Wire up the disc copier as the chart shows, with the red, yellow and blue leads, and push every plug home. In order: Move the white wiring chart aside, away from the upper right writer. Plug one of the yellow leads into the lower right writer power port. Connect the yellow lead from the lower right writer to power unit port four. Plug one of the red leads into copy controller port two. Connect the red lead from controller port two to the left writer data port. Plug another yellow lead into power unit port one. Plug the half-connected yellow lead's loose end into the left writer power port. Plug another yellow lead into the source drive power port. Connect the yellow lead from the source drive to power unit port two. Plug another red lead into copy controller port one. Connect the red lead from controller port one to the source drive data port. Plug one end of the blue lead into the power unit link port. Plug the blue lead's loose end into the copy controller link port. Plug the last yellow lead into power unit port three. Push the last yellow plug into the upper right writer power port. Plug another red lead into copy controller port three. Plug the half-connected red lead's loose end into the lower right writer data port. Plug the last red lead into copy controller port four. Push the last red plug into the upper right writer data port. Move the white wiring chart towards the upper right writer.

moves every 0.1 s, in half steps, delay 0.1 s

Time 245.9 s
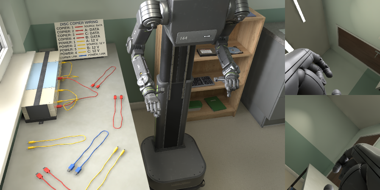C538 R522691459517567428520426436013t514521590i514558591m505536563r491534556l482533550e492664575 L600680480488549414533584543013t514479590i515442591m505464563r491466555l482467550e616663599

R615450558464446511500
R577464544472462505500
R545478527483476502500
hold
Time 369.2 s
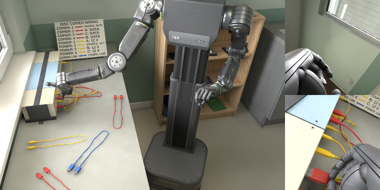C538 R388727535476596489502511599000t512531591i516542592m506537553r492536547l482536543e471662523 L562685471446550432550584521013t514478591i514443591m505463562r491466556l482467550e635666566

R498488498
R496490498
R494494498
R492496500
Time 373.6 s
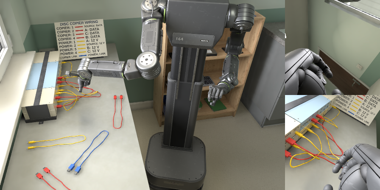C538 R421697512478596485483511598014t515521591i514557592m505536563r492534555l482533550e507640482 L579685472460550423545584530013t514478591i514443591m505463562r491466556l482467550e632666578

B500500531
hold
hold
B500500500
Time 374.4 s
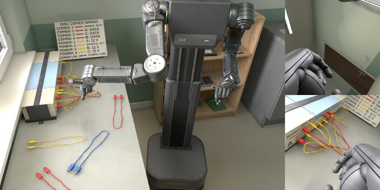C538 R425699501479596484476511596014t515521591i514557592m505536563r492534555l482533550e515641477 L585687473466550420543584534013t514478591i514443591m505463562r491466556l482467550e629667584

R501558502e499556502 L501558502e494552500
R501560502e499556502 L501560502e494552500
R501554502e499552502 L501554502e498550499
R501546502e500548500 L501546502e502548501
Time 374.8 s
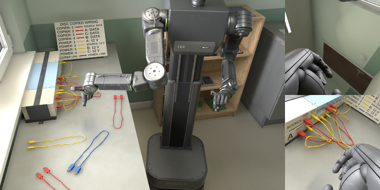C538 R425710501479596484476511596014t515521591i514557592m505536563r492534555l482533550e515650477 L585697473466550420543584534013t514478591i514443591m505463562r491466556l482467550e629676584

R501546502e500548500 L501546502e502548501
R501546502e500548500 L501546502e500548500
R501546502e500548500 L501548502e500548500
R499544502e500548500 L501546502e500548500
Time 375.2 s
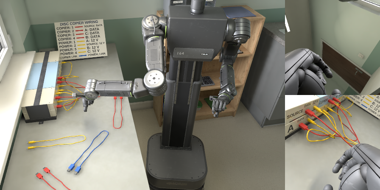C538 R425718501479596484476511596014t515521591i514557592m505536563r492534555l482533550e515660477 L586706473466550420543584534013t514478591i514443591m505463562r491466556l482467550e629685584

R500538500e501544498 L501540502e506548500
R501524502e501532496 L499524502e510538501
R501510502
L501502502
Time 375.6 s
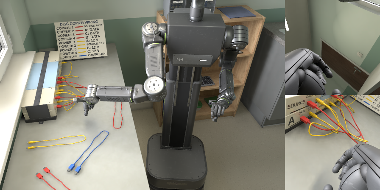C538 R425725501479596484476511596014t515521591i514557592m505536563r492534555l482533550e515667476 L585712473466550420543584534013t514478591i514443591m505463562r491466556l482467550e630694584

hold
hold
hold
R500500500
R493494494499498502500
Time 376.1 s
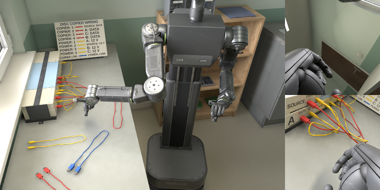C538 R425725501479596484476511596014t515521591i514557592m505536563r492534555l482533550e515668476 L586712473466550420543584534013t514478591i514443591m505463562r491466556l482467550e630694584

R474484474495492509500e494512507
R447470444491484516500e488528515
R427456410487474523500e479542523
R422448375489464526500e475552530
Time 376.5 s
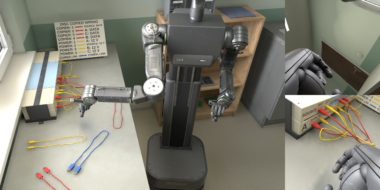C538 R418721494474594480469512594014t515521591i514557592m505536563r492534555l482533550e514670477 L586712473466550420543584534013t514478591i514443591m505463562r491466556l482467550e630694584

R437448346491452526500e473560538
R467462325496440522500e473566546
R505486323502434515500e476566551
R541518337508434508500e479562554
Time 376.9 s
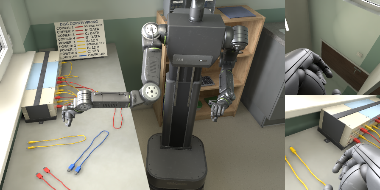C538 R408713465469589468441509580013t515521591i514557592m505537563r492534555l482533550e508680484 L585712473466550420543584534013t514478591i514443591m505463562r491466556l482467550e630694584

R566546367514440502500e484556552
R575562402518448497500e487546546
R565560437518460497500e489536539
R545544465511474497500e493522525
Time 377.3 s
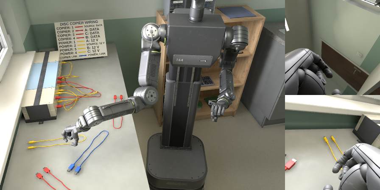C538 R419721442480593468417501555013t515521591i514557592m505537563r492534555l482533550e505690492 L586712473466550420543584534013t514478591i514443591m505463562r491466556l482467550e630694585

R523522485505486497500
R509508496
hold
hold
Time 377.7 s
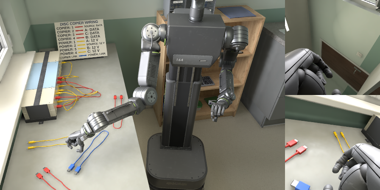C538 R423726439484594470412500548013t515521591i514557592m505537563r492534555l482533550e504692496 L586712473466550420543584534013t514478591i514443591m505463562r491466556l482467550e630694585

R501498502
R499500502
R497516497500492500500t500501500
R492534492500484500500
R487552486500476500500
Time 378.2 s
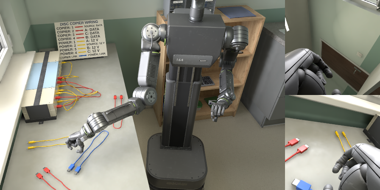C538 R423727438485594470411500545013t515521591i514557592m505537563r492534555l482533550e503693496 L586712473466550420543584534013t514478591i514443591m505463562r491466556l482467550e630694585

R486562484498472499500
R485560486498472499500
R491554489498474501500
R493540494
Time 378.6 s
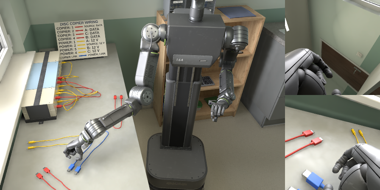C538 R420738435490594468405500530013t515522591i514557592m505537563r492534555l482533550e499694498 L585712473466550420543584534013t514478591i514443591m505463562r491466556l482467550e630694585

R499532498
R500522500500498500500
R501516502t500502500i500497500
R501510502t500504500i501495500
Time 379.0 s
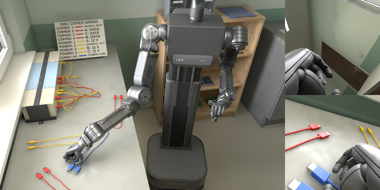C538 R420744434491594467403500525013t515522591i514557592m505537563r492534555l482533550e497694500 L586712473466550420543584534013t514478591i514443591m505463562r491466556l482467550e630694585

R501506502t500504500
Rt500503500i501495500
Rt500502500i500495500
Rt500502500i500495500
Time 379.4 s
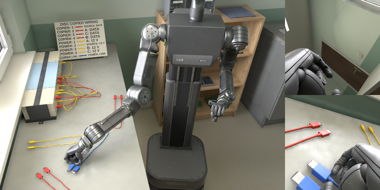C538 R420746434492594467403500525006t515526591i515551592m505537563r492534555l482533550e496694500 L586712473466550420543584534013t514478591i514443591m505463562r491466556l482467550e630694584

Rt500502500i501495500
Rt500503500i501495500
Rt500500499i500499499
Rt500507496i501492495m500500498r500500499l500500499
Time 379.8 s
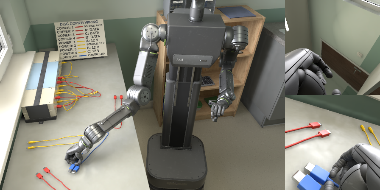C538 R420746434492594467403500525002t515527591i516547593m505537563r492534555l482533550e496694500 L586712473466550420543584534013t514478591i514443591m505463562r491466556l482467550e630694584

Rt502514492i503486491m500500497r500500497l500500498
Rt502517491i503485490l501500498
Rm500500497l501500498
R502492501t502517491i503485490r500500498l501500498
